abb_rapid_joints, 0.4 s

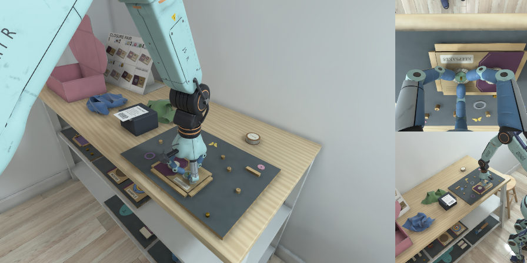R joints 7 31 113 2 28 -50, 429 -59 29, 0 0 -100, 76 65 0, 23, tips 0 -21 132, 17 9 132, -16 9 132. Torso joints 274. Base. Camera 3 -250 483, 78 31 -54, 39 -92 3
MoveAbsJ [7.5,30.7,113.4,2.3,28.1,-49.6], vmax, fine, tool0;
g_MoveTo 23.0;
Set_thumb [0.0,-20.6,132.3];
Set_index [16.7,9.0,132.3];
Set_middle [-16.4,9.2,132.3];
Set_torso [273.6];
Set_base [0.0,0.0,0.0];

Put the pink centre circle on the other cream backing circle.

MoveAbsJ [12.8,32.9,103.6,3.1,35.8,-55.4], vmax, fine, tool0;
g_MoveTo 28.7;
Set_thumb [0.0,-22.8,132.2];
Set_index [19.7,11.0,132.3];
Set_middle [-19.6,10.8,132.3];
Set_base [-0.2,0.0,0.0];
